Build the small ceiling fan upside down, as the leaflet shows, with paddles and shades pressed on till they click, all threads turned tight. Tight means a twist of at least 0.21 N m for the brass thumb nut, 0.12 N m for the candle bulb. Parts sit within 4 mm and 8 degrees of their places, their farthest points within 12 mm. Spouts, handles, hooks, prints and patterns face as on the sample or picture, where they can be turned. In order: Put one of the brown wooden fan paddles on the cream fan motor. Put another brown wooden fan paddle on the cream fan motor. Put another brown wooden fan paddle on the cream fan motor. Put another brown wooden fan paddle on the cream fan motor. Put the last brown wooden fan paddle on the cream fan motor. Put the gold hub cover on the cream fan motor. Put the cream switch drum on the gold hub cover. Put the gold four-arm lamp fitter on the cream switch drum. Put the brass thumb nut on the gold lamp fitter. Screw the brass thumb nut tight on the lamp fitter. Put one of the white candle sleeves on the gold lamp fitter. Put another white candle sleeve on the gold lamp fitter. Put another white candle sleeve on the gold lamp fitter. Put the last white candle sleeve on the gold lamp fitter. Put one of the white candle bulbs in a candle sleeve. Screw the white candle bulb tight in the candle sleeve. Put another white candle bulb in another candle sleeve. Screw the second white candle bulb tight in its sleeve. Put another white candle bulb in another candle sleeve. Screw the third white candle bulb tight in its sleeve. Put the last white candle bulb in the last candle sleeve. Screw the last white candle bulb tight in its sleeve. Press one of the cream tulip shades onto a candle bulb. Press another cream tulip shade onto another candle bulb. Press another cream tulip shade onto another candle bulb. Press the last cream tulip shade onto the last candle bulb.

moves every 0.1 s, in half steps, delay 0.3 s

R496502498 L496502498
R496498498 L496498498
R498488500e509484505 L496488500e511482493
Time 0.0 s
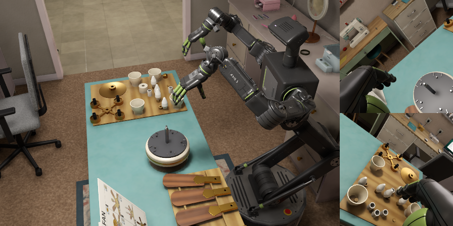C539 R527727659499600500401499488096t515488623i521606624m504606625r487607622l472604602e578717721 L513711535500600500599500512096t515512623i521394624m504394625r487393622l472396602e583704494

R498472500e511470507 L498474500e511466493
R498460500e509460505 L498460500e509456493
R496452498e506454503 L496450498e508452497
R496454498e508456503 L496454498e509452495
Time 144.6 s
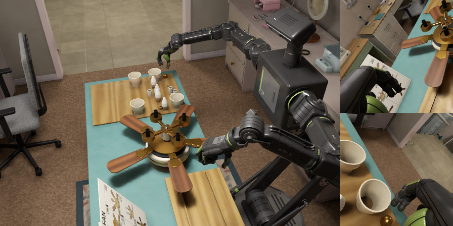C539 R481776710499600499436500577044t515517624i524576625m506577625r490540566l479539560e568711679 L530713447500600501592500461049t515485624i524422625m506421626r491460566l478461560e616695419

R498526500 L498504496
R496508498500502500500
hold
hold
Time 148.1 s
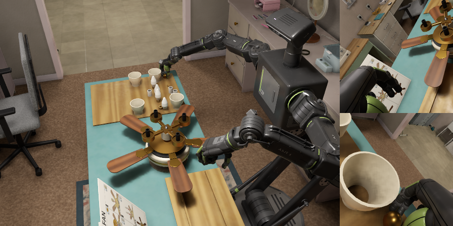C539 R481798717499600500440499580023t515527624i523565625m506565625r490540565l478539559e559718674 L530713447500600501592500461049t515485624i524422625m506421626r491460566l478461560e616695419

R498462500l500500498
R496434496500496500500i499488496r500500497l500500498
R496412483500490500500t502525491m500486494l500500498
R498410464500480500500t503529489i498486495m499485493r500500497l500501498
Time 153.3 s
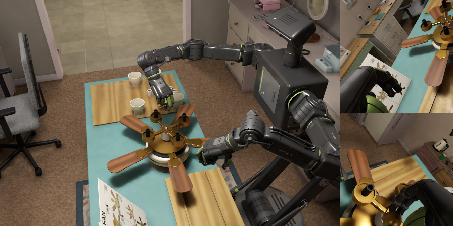C539 R487735555499600500561500421021t515528624i524564625m506564625r490543556l478542551e519704621 L530714447500600501592500461049t515485624i524422625m506421626r491460566l478461560e616694419

R497520437500466500500
R495540435500464500500i498484494
R495550453500474500500
R495550477500486500500
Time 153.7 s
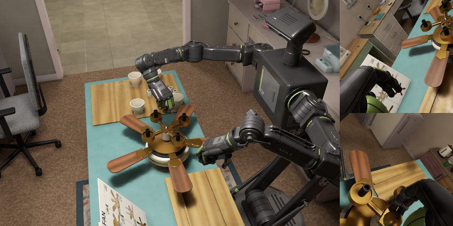C539 R487735549499600499570500428021t515529624i524564625m506565625r490543556l478542551e518704615 L530713447500600501592500461049t515485624i524422625m506421626r491460566l478461560e616694419

R492538497
hold
R492504501
Rt505533486m498482492
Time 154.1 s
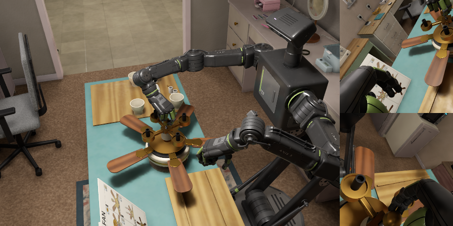C539 R488745541500600500580500441021t514528624i524564625m508565625r490543556l478542551e518707600 L530714447500600501592500461049t515485624i524422625m506421626r491460566l478461560e616694419

hold
R494506499
R492514501t503526490i497488496m499486494
R492520501t502523492i498489497m499487495
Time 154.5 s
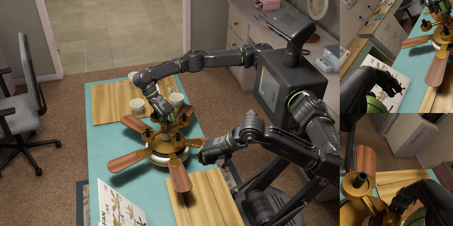C539 R487746541499600499580500440021t515529624i525564625m507564625r490543556l478542551e518708600 L530714447500600501592500461049t515485624i524422625m506421626r491460566l478461560e616694419

R492518499
R492516499e500496522
R494514499e499496524
R494510499500500500500e502506522
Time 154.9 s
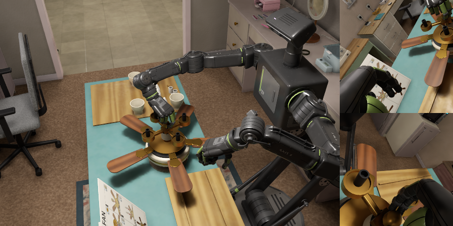C539 R487749541499600500580500440021t516528624i524564625m506565626r490543556l478542551e518709600 L530714447500600501592500461049t515485624i524422625m506421626r491460566l478461560e616694419

R494508499t503526491i497488496m499487494e500502520
Rt503529489i497487495m499485493e500500520
Rt504532487i497485495m500484493
Rt504534486i498484494m500484493
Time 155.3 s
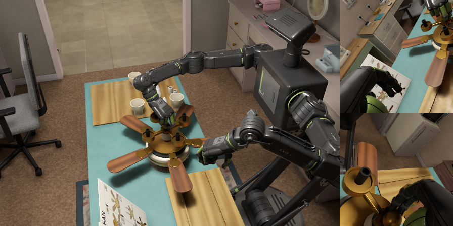C539 R487750541499600499580500440021t516528624i524564625m506564625r490543556l478542551e518709600 L530713447500600501592500461049t515485624i524422625m506421626r491460566l478461560e616695419

R494508499500524500500
R494508501500564500500
R496508502500594500500e510510628
R496508502500604500500e516498623
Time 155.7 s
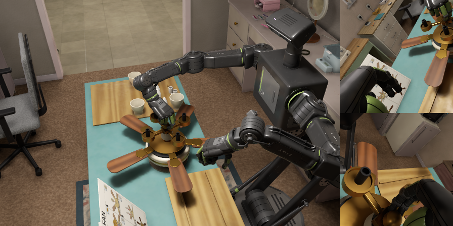C539 R487750541499600500579501439020t516528624i524563625m506563625r490543556l478542551e518709600 L530714447500600501592500461049t515485624i524422625m506421626r491460566l478461560e616695419

R496508502498602500500e522490609
R496508502498594500500e522482587
R498506502498590500500e517470562
R498506502498586500500
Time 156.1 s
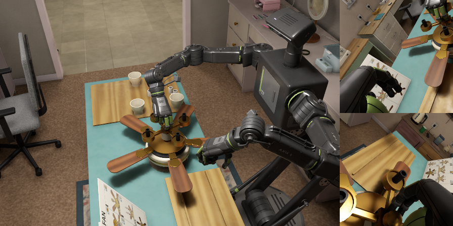C539 R487750541499600501523501403020t516528624i525563625m506563625r490543556l478542551e519711620 L531713447500600501592500461049t515485624i524422625m506421626r491460566l478461560e616694419

R498508502498582500500
R498508500500582498500e503480508
R498506500500586498500
R498508500500590500500
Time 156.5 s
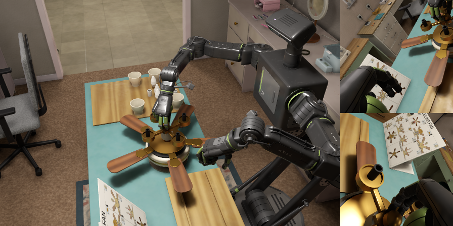C539 R487750541499600500453499412020t516528624i525563625m506563625r490543556l478542551e523705633 L530714447500600501592500461049t515485624i524422625m506421626r491460566l478461560e616695419

R498508500500596500500
R498508500500602500500
R498508500500606500500e483490418
R498506500500606500500e488488412
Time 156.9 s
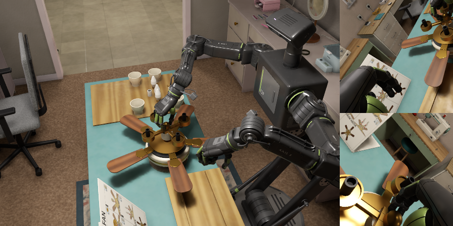C539 R487750541500600500408500460020t516528624i525563625m506564625r490543556l478542551e521703627 L530714447500600501592500461049t515485624i524422625m506421626r491460566l478461560e616695419

R498508500502604498500e492488407
R498508500502606498500e501466405
R498508500502606498500e511438407
R498508500502606500500e519440406
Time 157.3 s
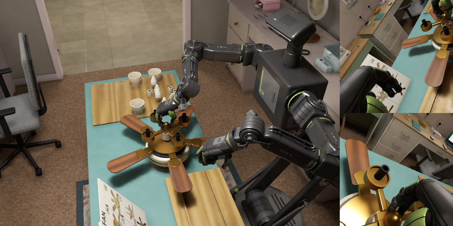C539 R487750541499600499404499527020t516528624i525563625m506564625r490543556l478542551e518701613 L530714447500600501592500461049t515485624i524422625m506421626r491460566l478461560e616695419

R498508500502606500500e526448410
R496506500500596500500e522474426
R496506500500558498500
hold
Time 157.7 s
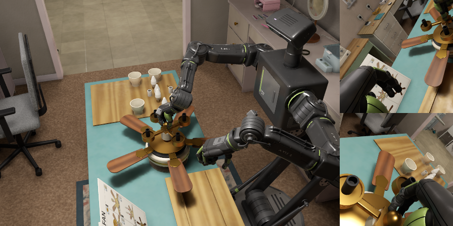C539 R487751541499600500451500587020t516528624i525564625m506564625r490543556l478542551e520692592 L531714447500600501592500461049t515485624i524422625m506421626r491460566l478461560e616695419

hold
R498506500498500500500
hold
hold
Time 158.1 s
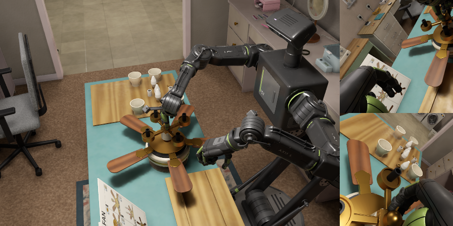C539 R487750541500600500484500599020t516528624i525563625m506564625r490543556l478542551e523691581 L530714447500600501592500461049t515485624i524422625m506421626r491460566l478461560e616695419

R496506498500496498500t502524491i497489496m500489495
R496506498500492498500t500507498i499497499m500497499
R496506500500486500500t500499500i500501500m500501500
R496506500500476500500t500497500i501503500m500503500
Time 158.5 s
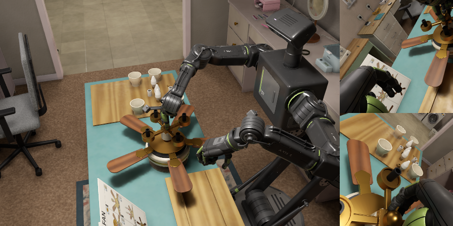C539 R487750541499600500484500599020t516528624i525564625m506564625r490543556l478542551e523691581 L530714447500600501592500461049t515485624i524422625m506421626r491460566l478461560e616695419

R496506500500446500500t499495500i501505500m500505500
R496504500500416500500t499492500i500509500m500509500r500499502l501498503
R496502500498400500500t499494500i499506500m501508500r500498506l501498506e497452578
R498502502498398498500t499498500m501504500r500498504
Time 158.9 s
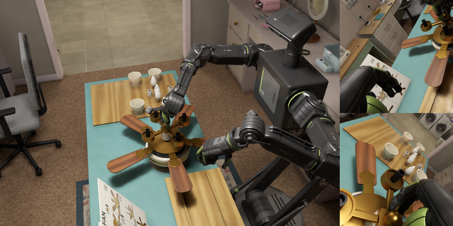C539 R487751541499600500462499592028t516525624i525568625m506567625r490543556l478542551e522689585 L530714447500600501592500461049t515485624i524422625m506421626r491460566l478461560e616695419

R498502502500400498500r500498506l500500502
R498502500500400500500m500499500r500499505l500500502
R498502500498398500500e507488595
R498502500498400500500
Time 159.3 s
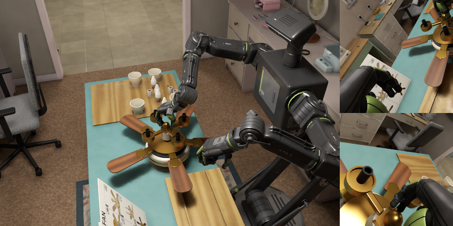C539 R487751541500600500413500550039t515520624i524574625m506574625r490541561l479539556e521683598 L530714447500600501592500461049t515485624i524422625m506421626r491460566l478461560e616695419

R496502502500400500500r500500501l500500502
R496504502500400500500e517506580
R496504500498412500500e518496558
R494502499498424498500
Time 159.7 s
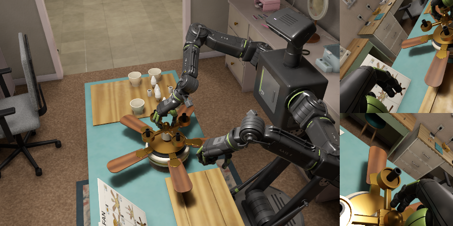C539 R488751541499600500403499476039t515520624i524574625m506574625r490540565l479539558e522683617 L530713447500600501592500461049t515485624i524422625m506421626r491460566l478461560e616694419

R494502499500432498500
R494502501500432500500
R494504501498432500500e495562524
R494504501500430500500e491584511
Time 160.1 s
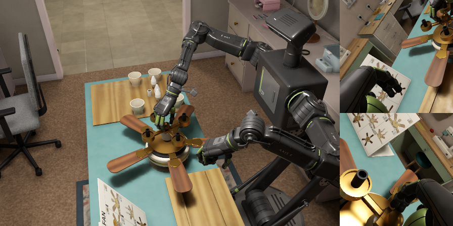C539 R488751541500600500436500423038t515520624i524574625m506574625r490540566l478539560e524685628 L530714447500600501592500461049t515485624i524422625m506421626r491460566l478461560e616695419

R494504503500420500500e487590488
R494504501500410500500
R494504499500404500500
R496502498500406500500
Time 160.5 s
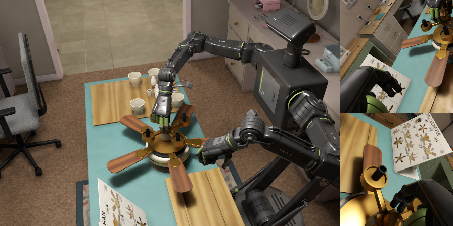C539 R488750541500600500483500401038t515520624i524574625m506574625r490540566l478539560e522699631 L530714447500600501592500461049t515485624i524422625m506421626r491460566l478461560e616695419

R496502500500436500500
hold
R494502503500496500500
hold
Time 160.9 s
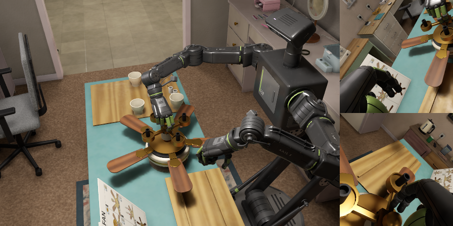C539 R488750540501600500551499414038t515520624i524574625m506574625r490540566l478539560e518709614 L530714447500600501592500461049t515485624i524422625m506421626r491460566l478461560e616695419

R494504501
hold
hold
hold
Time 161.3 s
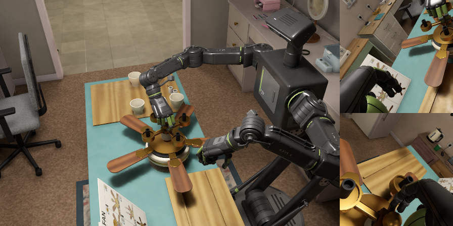C539 R488750541501600499553499415038t515520624i524574625m506574625r490540566l478539560e518709613 L530713447500600501592500461049t515485624i524422625m506421626r491460566l478461560e616695419

R494506501
hold
R494504501
hold
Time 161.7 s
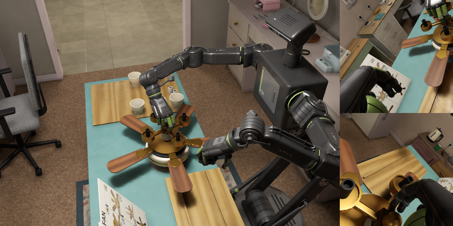C539 R488751541500600500553499415038t515520624i524574625m506574625r490540566l478539560e518709613 L530714447500600501592500461049t515485624i524422625m506421626r491460566l478461560e616695419

hold
R496500502500504502500t500504500i500496500m500495500
R496500502502508502500
Rt500504500i500496500m500495500
R494502501500504500500t500504500i500496500m500495500
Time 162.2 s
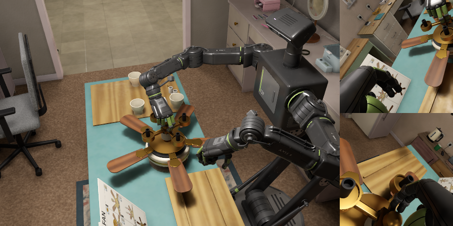C539 R488751541500600500552499415038t515520624i524573625m506573625r490540566l478539560e518709613 L530714447500600501592500461049t515485624i524422625m506421626r491460566l478461560e616695419

Rt500499500i500496500m500495500
Ri500496500m500495500
R496504500500502500500i500496500m500498500
R496504502500506500500i500496500m500500499
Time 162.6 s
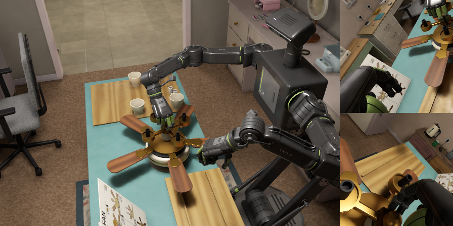C539 R487750541499600500549501413028t515524624i524568625m506566625r490540566l478539560e518709615 L530714447500600501592500461049t515485624i524422625m506421626r491460566l478461560e616695419

R494504501500516500500i500496500
R494504501500528500500t500507499i499498500m500496499e505488541
R494504503500556500500t501519496i498493498m500490497r500500498l501500498
R494502503500584500500t502526493i498489496m499487496r500500497
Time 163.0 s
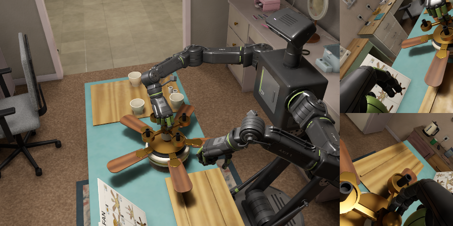C539 R488750541499600500545501411027t515522624i524564625m506565625r490540566l478539560e519709616 L530714447500600501592500461049t515485624i524422625m506421626r491460566l478461560e616695419

R494502501498588500500t503525492i498488495m499487494l501500497e520452571
R496502502498582500500t504527490i498486494m499485493r500500497
R496502502498580500500t505530488i497485494m499484492r500500497l500500498
R494502499498576500500t504526491i497486495m500485493r500500497l500500498
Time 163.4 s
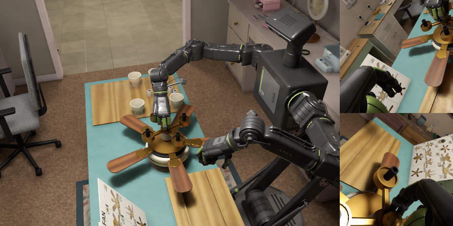C539 R487750541499600501492501400021t514526624i524563625m506563625r490540563l479539557e521704629 L530713447500600501592500461049t515485624i524422625m506421626r491460566l478461560e616695419

R494502499500574500500t505531488i497484494m500483492r500500497l500500498e508448503
R496502502500578500500t505529489i498485495m500484493r500500497l500501498
R496502502500582500500l500501498
R496502500500586498500t505531488i497484494m499483492r500501498l500501498e494472463
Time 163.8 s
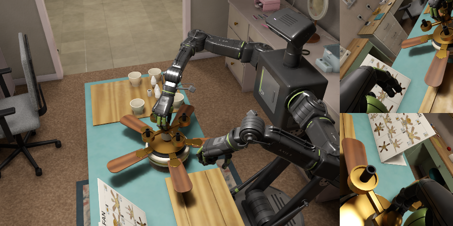C539 R487751541499600500445500416021t514527624i524563625m506563625r490540560l479540555e523697632 L530714447500600501592500461049t515485624i524422625m506421626r491460566l478461560e616695419

R496502500498594498500l500501498
R496502500500600500500e490478428
R496502500500600500500r499501499l500501499
R496502502500600500500e494490413
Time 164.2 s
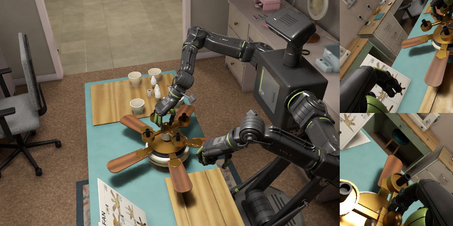C539 R487751541500600500407500464021t514527624i525563625m506563625r491541558l478541552e522690626 L530714447500600501592500461049t515485624i524422625m506421626r491460566l478461560e616695419

R496502502500602498500
R496502502500602498500t506531488r500502499
R496502502500602498500e505508420
R496502502500600498500e511496421
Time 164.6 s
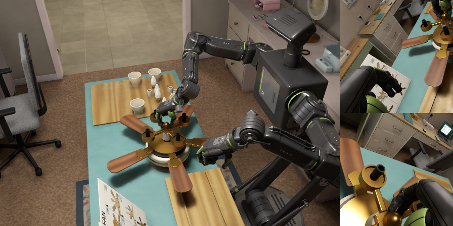C539 R487751541499600499407500536021t514527624i525562625m506563625r490542557l478542551e520689609 L530713447500600501592500461049t515485624i524422625m506421626r491460566l478461560e616695419

R496502500502600498500e519486422
R496502500500582498500e519480438
R496502500500544500500
hold
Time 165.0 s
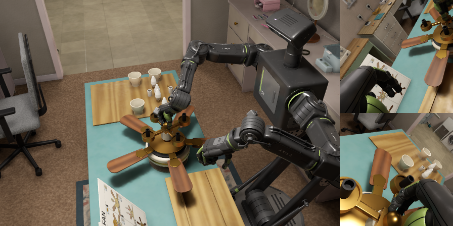C539 R487751541499600499456500590021t513527624i524562625m506563625r490543556l478542551e520691591 L531714447500600501592500461049t515485624i524422625m506421626r491460566l478461560e616695419

Rt508531488m499482491
hold
Rt504518495i498492497m499490496
R494502499498496498500t500502500i500499500m499499500
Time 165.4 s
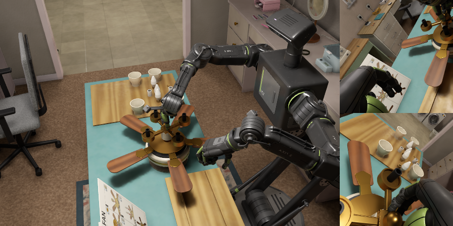C539 R487751542498600500483500599021t513527624i524562625m507563625r490543556l478542551e523690582 L530714447500600501592500461049t515485624i524422625m506421626r491460566l478461560e616695419

R494502499498490498500t499498500i500502500m500502500
R496502500500486498500t500497500i500504500m500504500
R496502500500466498500t500493500i500509500m501510500r500499502l500499501
R496504500500432498500t501494500m500510500r500498504l501498503
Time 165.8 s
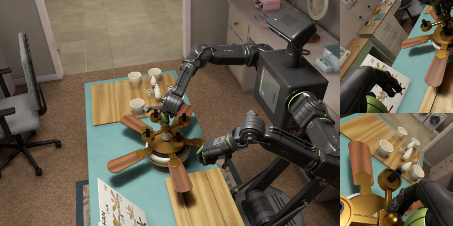C539 R487751542498600500481500598023t513525624i524563625m506564625r490543556l478542551e523690582 L530714447500600501592500461049t515485624i524422625m506421626r491460566l478461560e616695419

R496504498498408498500t502497500i500506500m500506500r500497505l501498506
R498504500500400498500t502501500m500501500r500499506l500500504e497460578
R498502500500400498500t501502500i499501500m500499500l500499502
R498504500500400498500r500501503l500500502e504474589
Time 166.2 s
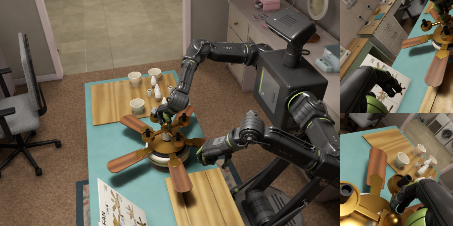C539 R487751541499600500447500585039t514518624i524571625m507574625r490542559l478540553e522687587 L530714447500600501592500461049t515485624i524422625m506421626r491460566l478461560e616695419

R498504500500400498500r500500502
R498502500500398500500r500500502e509492596
R498502498498400500500l500500501
R498504500498402498500r500499501
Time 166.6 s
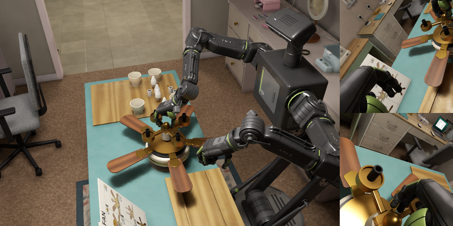C539 R487751541500600500401500515038t515520624i524573625m507573625r490541564l478540558e522681609 L530714447500600501592500461049t515485624i524422625m506421626r491460566l478461560e616695419

R496506500500408498500l501500501e515504566
R494504499500418500500e515496548
R494502499498426500500
R496504502498430498500l500499501
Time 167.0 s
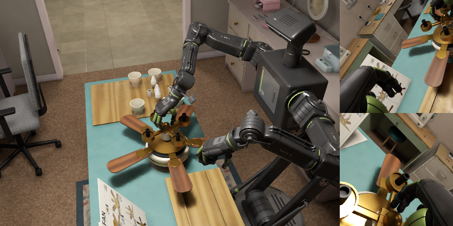C539 R487751541500600501416500445038t515520624i523573625m507573625r490540566l478540559e524684625 L530714447500600501592500461049t515485624i524422625m506421626r491460566l478461560e616695419

R496502502500432500500
R494502501500432500500e492564515
R494504501500428500500e489586505
R496506504500418500500e487588487
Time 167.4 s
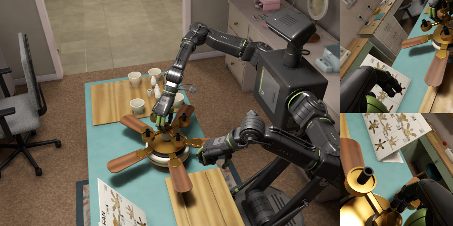C539 R487750541500600500456500410038t515520624i523573625m507573625r490540566l479539560e523690630 L530714447500600501592500461049t515485624i524422625m506421626r491460566l478461560e616695419

R498504502500408500500
R496502502500402500500
R496504500500412502500
R496502500500448502500
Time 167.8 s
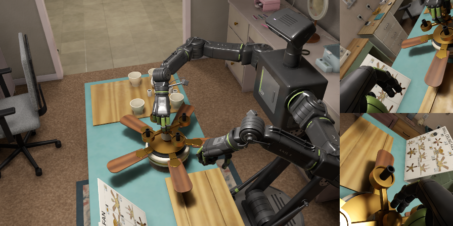C539 R487751541500600500506500400038t515520624i523573625m507573625r490540566l479539560e521705628 L530713447500600501592500461049t515485624i524422625m506421626r491460566l478461560e616695419

R496502502500482500500
hold
R494504501
R492506499500502500500t500505500i500496500m500495500
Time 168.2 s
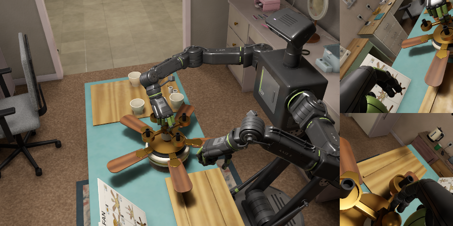C539 R488750541499600500554500416038t515520624i523573625m507573625r490540566l479539560e518709614 L530714447500600501592500461049t515485624i524422625m506421626r491460566l478461560e616695419

R492506499502506500500
R494506501502510500500i500496500m500495500
Rt500504500i500496500m500495500
R496504504500504498500t500499500i500496500m500495500
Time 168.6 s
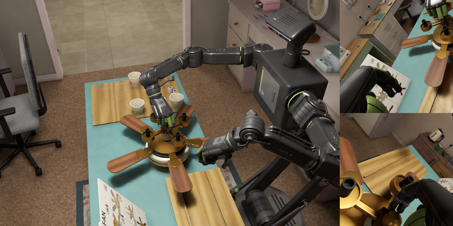C539 R487751541499600500552500415031t515524624i523570625m507570625r490540566l479539560e518709614 L530714447500600501592500461049t515485624i524422625m506421626r491460566l478461560e616695419

Ri500496500m500495500
R494504499500502500500i500496500m500499500
R494502501500504500500t500503500i500499500m500498499
R494502503500508500500t501517496i499494498m499492496r500501498l500501498
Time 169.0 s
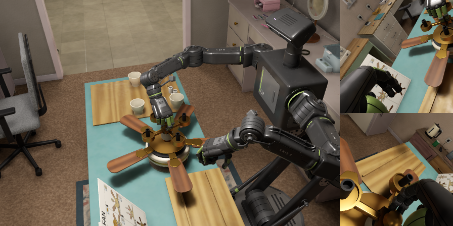C539 R487751541500600501549501413027t515524624i524566625m507565626r490540566l479539560e518709615 L530714447500600501592500461049t515485624i524422625m506421626r491460566l478461560e616695419

R494504501498516500500t503529491i498488496m499486494r500500497l501500497e506488537
R494504501498532500500t504534487i498484494m499483492r500500497l501500497
R494502501500564500500t504532487r500500497l501501497
R494502499500586500500t504532487i497483494m499483492r500500497l501500497
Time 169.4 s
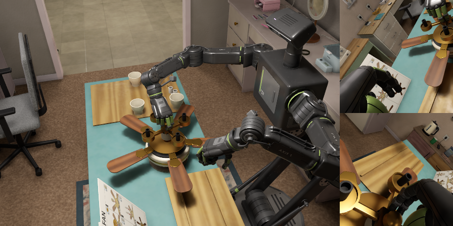C539 R487751541500600501545501411023t515526624i524565625m506564625r490540565l478539559e519709616 L530714447500600501592500461049t515485624i524422625m506421626r491460566l478461560e616695419

R494502501500588500500r500500497l500500498e520454569
R494502499498582500500t503532487r500500497l500500498
R494502499498578500500
R494502499498576500500t502532487m501484493r500501497l500501498e510448515
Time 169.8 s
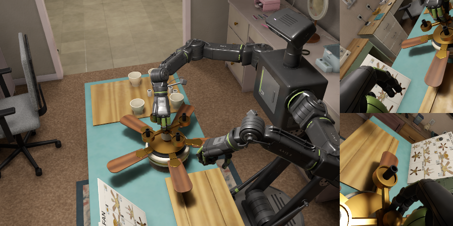C539 R487751541500600501496501400021t516528624i524564625m505563625r490540561l479540555e521707627 L530713447500600501592500461049t515485624i524422625m506421626r491460566l478461560e616695419

R494502501500576500500e508442501
R494502501500578498500
R494502499500582498500t501533487i498483494r499501499l500501499
R494502499500588500500e493472457
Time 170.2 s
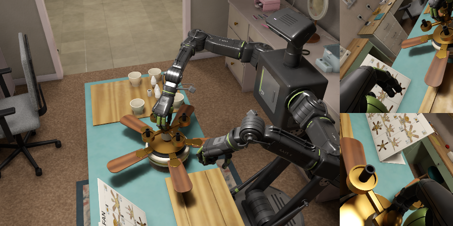C539 R487751541500600500443500418021t516528624i523564625m506563625r491541558l479540553e523697632 L530713447500600501592500461049t515485624i524422625m506421626r491460566l478461560e616695419

R494504501500596500500
R494504501500602500500r500502499e490478426
R494502501500602500500
R494502501500602500500
